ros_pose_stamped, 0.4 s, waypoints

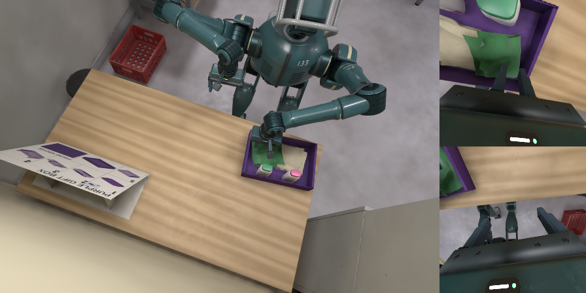R 310 -193 1014, 5 1 -100, 9 -100 -1, 99. L 437 8 912, 1 -1 -100, 10 -99 1, 24. Base. Camera 853 -87 1883, -34 -6 -94, -31 95 5
right_pose: {position: {x: 0.3095, y: -0.1933, z: 1.0139}, orientation: {x: -0.999, y: -0.046, z: -0.025, w: 0.005}}
right_gripper: {position: 0.0988}
left_pose: {position: {x: 0.4373, y: 0.0077, z: 0.9117}, orientation: {x: 0.999, y: 0.051, z: 0.004, w: 0.003}}
left_gripper: {position: 0.0245}
base: {forward: 0.0000, left: 0.0000, turn_left: 0.000}

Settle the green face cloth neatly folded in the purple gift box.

right_pose: {position: {x: 0.3099, y: -0.1930, z: 1.0138}, orientation: {x: -0.999, y: -0.046, z: -0.025, w: 0.005}}
left_pose: {position: {x: 0.4382, y: 0.0099, z: 0.9110}, orientation: {x: 0.999, y: 0.051, z: 0.005, w: 0.004}}
left_gripper: {position: 0.0215}
